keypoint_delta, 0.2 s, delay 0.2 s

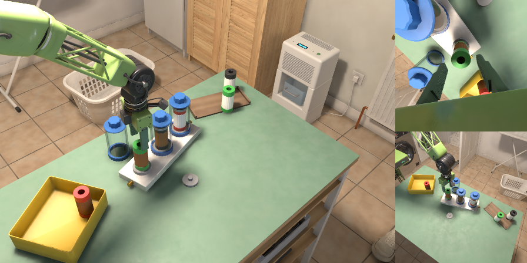R -153 892 881, 0 100 0, 52 0 -86, 64. Base. Camera 1054, 2 69 72, 100 -3 0

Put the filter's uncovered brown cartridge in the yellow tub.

R500526500
